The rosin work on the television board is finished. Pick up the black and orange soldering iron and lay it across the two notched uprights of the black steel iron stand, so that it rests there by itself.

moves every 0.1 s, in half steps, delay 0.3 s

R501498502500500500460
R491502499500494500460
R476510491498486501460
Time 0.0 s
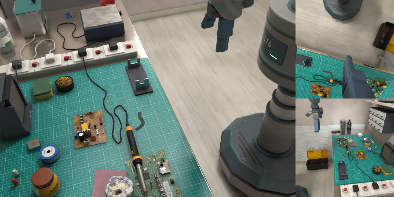C542 R542620435499600500526500403090e600492477

R459520483498476501468
R448526481498468501500
R443530478498464501500
R443530478499462503500
R442528476499462503500
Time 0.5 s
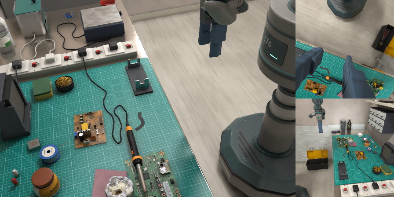C542 R535623432499600499538500408040e596494475

R440528477499462503500
R440530477496462501500
R441530479496464501500
R443530478497464503500
R444530476499462503500
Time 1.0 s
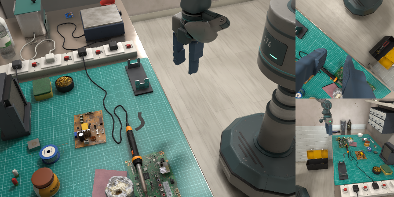C542 R520632425499600499568499426040e583504468

R444532476498462501500
R442534476496464501500
R443534478497464503500
R445534479497464503500
R447536479499462503500
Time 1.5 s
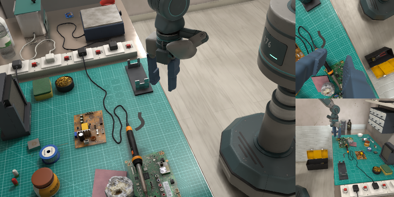C542 R504641419500600497589498454040e571518462

R447540479499462503500
R451542478498464501500
R453546477496464501500
R457550478497462503500
R464554480497462503500
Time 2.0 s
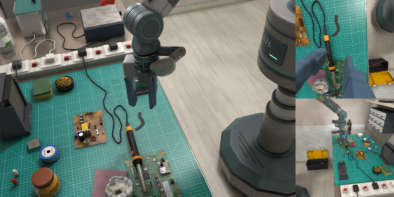C542 R491650413500600496599499483040e560534457

R474550483499468503500
R486544490498474501500
R496526493498482501500
R500510500
hold
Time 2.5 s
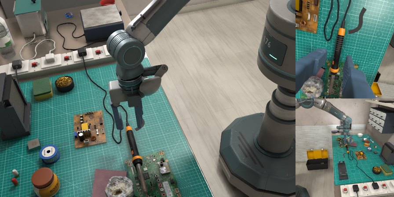C542 R480665407502600495598499518040e553555454

hold
R503496501
hold
hold
R503494503
R504492505
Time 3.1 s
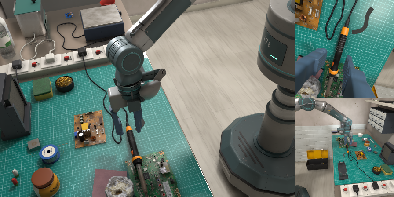C542 R479668406502600495597499524040e552560453

R503494503
hold
hold
R501514497
R500532492
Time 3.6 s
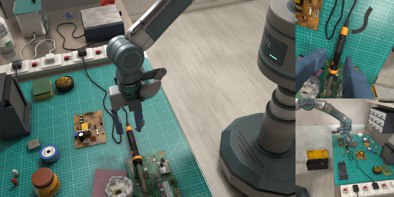C542 R479668406502600495597500524040e552559453

R500550485498500501500
R499554484
R502550487
R503538491
R502530493
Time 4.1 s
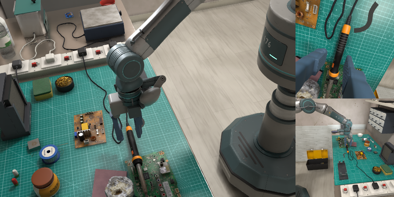C542 R479674404502600494597499524040e551566452

R503524495
R502514499
R503502501
hold
hold
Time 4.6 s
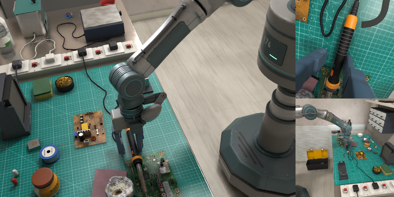C542 R479685401502600494597500523040e551577450

R503496501500500500461
hold
hold
hold
R501496504
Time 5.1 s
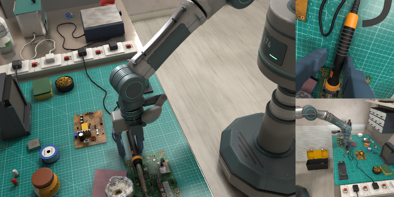C542 R479686401502600494597500523040e551578450

hold
hold
R503488503
R501476504
R499454504
R498436507
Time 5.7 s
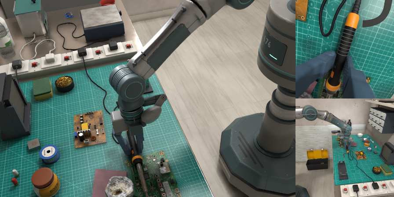C542 R479686401502600494597500524021e551578450

R497414509
R495398510
R493386511
R493388517
R484392530
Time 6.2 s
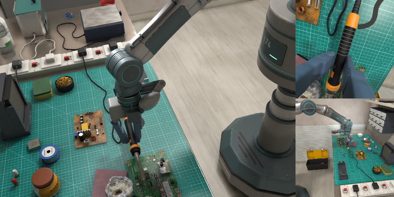C542 R478674402502600494597500524021e551568451

R474402546
R462422564
R454444581
R449468591
R448488596
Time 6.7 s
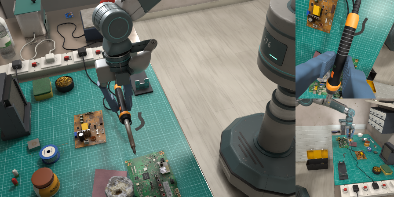C542 R473644409501600494597500523021e553552456

R451506597
R453514598
R460526599
R465536597
R471546595
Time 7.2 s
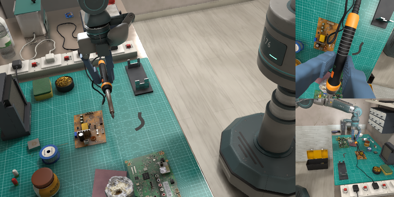C542 R460640430502600494597499523021e546553468

R475550594
R478554591
R480556590
R486556590501498504500
R498554593503498503500
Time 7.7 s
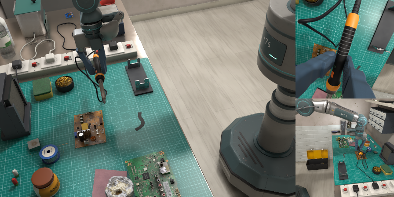C542 R450652458502600494597499523021e540562481

R524544589
R551536583504500501500
R578516568505498503500
R596504554507498502500
R601496542
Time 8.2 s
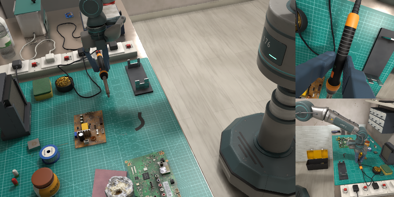C542 R450667482501600495597500524021e537567493

R594498533504500499500
R573498525
R552498517
R528496510501500497500
R513496502
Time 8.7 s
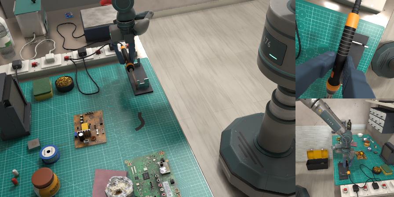C542 R473669495499600499597501526021e544541499

hold
hold
hold
hold
R501496497
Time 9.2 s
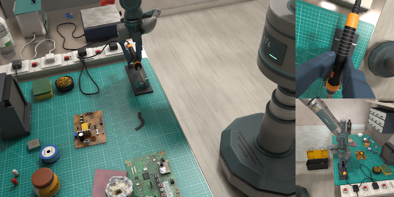C542 R478669496500600500597500526021e546537500

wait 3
R502512499
R504528499
R504536499
R504532499
R504526499
R504522499
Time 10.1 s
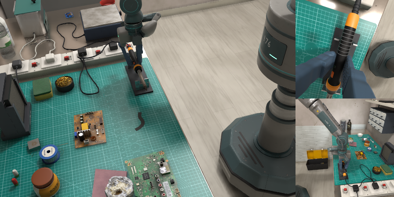C542 R478674496500600500597500526021e545539499

R502510499
hold
hold
R502498499500498500515
hold
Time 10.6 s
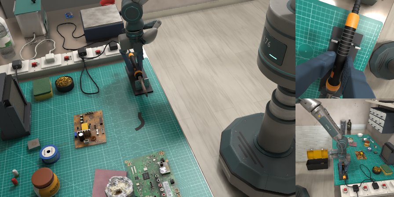C542 R478680496500600500597500526021e543544499

hold
hold
hold
hold
R502494499
R506478500
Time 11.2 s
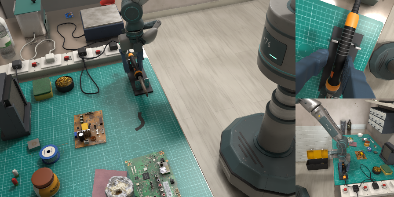C542 R478680496500600500596500527036e543544499

R511458501
R516434503
R520418504
R523410505
R520414504
R516430503
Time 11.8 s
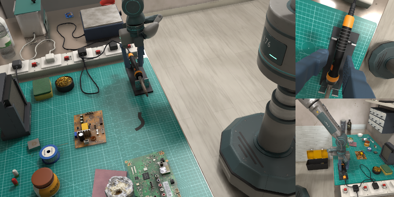C542 R479672497500600500596500527036e546538500

R513450502
R508474500
hold
R502498499
hold
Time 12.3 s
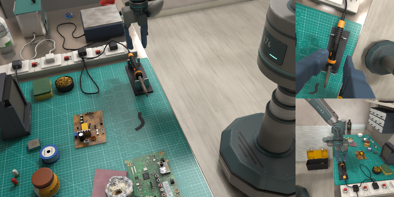C542 R484653498500600500596501527036e554523501

hold
hold
hold
hold
hold
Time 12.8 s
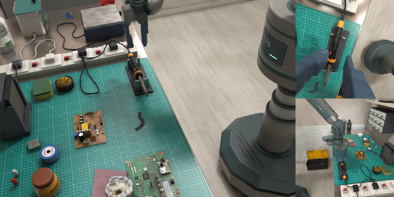C542 R484652498500600500596500527036e555523501

hold
hold
hold
hold
hold
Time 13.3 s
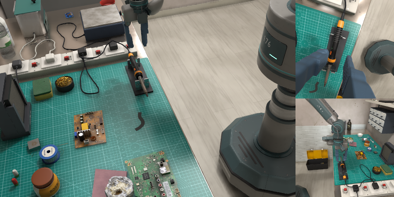C542 R484652498500600500596500527036e555523501

done
